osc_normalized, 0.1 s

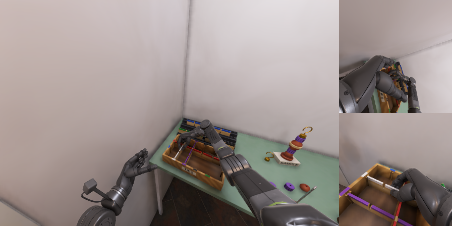R 562 -280 903, -23 39 -89, 70 70 13, 0, tips 16 40 124, 24 55 125, 7 53 124, -10 43 56, -21 38 53. L 391 -47 1099, 24 -96 13, -94 -20 27, 96, tips 15 12 123, 21 -106 124, 4 -106 125, -13 -107 122, -28 -104 102. Base. Camera 77 -30 1489, 82 -28 -50, -32 -95 0

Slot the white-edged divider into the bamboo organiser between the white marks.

[0.000, -0.006, 0.007, 0.000, 0.000, 0.000, 0.99, -0.001, -0.026, 0.007, 0.001, 0.013, 0.007, -0.002, 0.019, 0.007, 0.000, 0.000, 0.000, 0.000, 0.000, 0.000, 0.002, -0.001, -0.001, 0.000, 0.000, 0.000, -1.00, 0.000, 0.000, 0.000, 0.000, 0.000, 0.000, 0.000, 0.000, 0.000, 0.000, 0.000, 0.000, 0.000, 0.000, 0.000, 0.000, 0.000, 0.000]
